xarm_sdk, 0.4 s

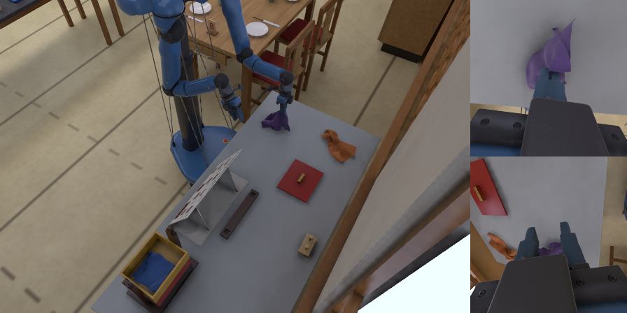R 398 -171 224, 44 -1 -90, -90 1 -44, 33. L 535 79 133, 6 -6 -100, -1 -100 6, 2. Base. Camera 1024 -1156 1531, -32 48 -82, 84 55 0
right.set_servo_cartesian([397.5, -170.9, 223.7, -154.0, -0.3, -90.5])
right.set_gripper_position(299)
left.set_servo_cartesian([534.7, 78.9, 133.2, 176.4, -3.7, -0.4])
left.set_gripper_position(19)
base.move(0.0, 0.0, 0.0)

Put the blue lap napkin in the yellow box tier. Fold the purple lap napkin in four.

right.set_servo_cartesian([397.5, -171.0, 223.6, -154.0, -0.3, -90.5])
left.set_servo_cartesian([535.2, 107.1, 104.1, 173.6, -1.9, -0.2])
left.set_gripper_position(37)
